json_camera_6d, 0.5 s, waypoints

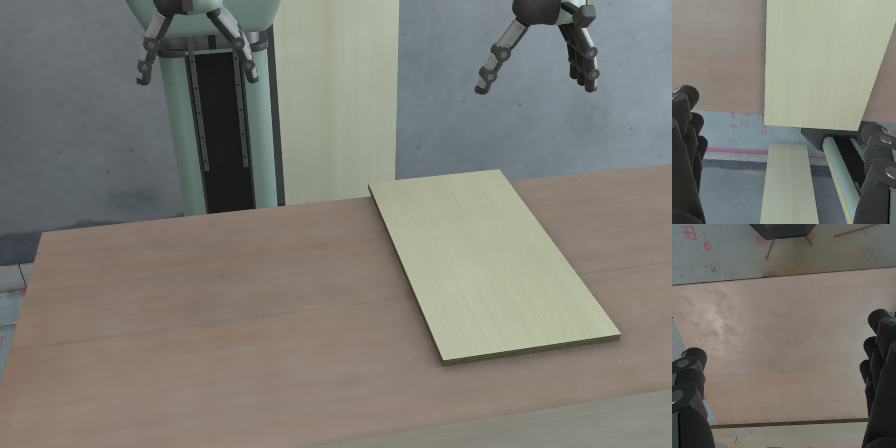R -194 -217 951, 1 81 58, 98 -11 15, 126, tips 0 -75 145, 23 74 147, 0 74 147, -23 74 147. L 279 -204 950, 1 81 58, -98 11 -15, 126, tips 0 76 145, 23 -74 147, 0 -74 147, -23 -74 147. Camera 641, -1 -81 -58
{"right": {"position": [-0.194, -0.217, 0.951], "rotation": [-0.184, -0.573, 0.798, 0.983, -0.112, 0.146], "gripper": 0.126, "thumb": [0.000, -0.075, 0.145], "index": [0.023, 0.074, 0.147], "middle": [0.000, 0.074, 0.147], "ring": [-0.023, 0.074, 0.147]}, "left": {"position": [0.279, -0.204, 0.950], "rotation": [0.183, 0.573, -0.798, -0.983, 0.112, -0.146], "gripper": 0.126, "thumb": [0.000, 0.076, 0.145], "index": [0.023, -0.074, 0.147], "middle": [0.000, -0.074, 0.147], "ring": [-0.023, -0.074, 0.147]}}

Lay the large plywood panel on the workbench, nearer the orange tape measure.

{"right": {"position": [-0.194, -0.217, 0.951], "rotation": [-0.184, -0.573, 0.798, 0.983, -0.112, 0.146], "gripper": 0.126, "thumb": [0.000, -0.075, 0.145], "index": [0.023, 0.074, 0.147], "middle": [0.000, 0.074, 0.147], "ring": [-0.023, 0.074, 0.147]}, "left": {"position": [0.291, -0.205, 0.949], "rotation": [0.281, 0.535, -0.797, -0.960, 0.157, -0.233], "gripper": 0.126, "thumb": [0.000, 0.076, 0.145], "index": [0.023, -0.074, 0.147], "middle": [0.000, -0.074, 0.147], "ring": [-0.023, -0.074, 0.147]}}
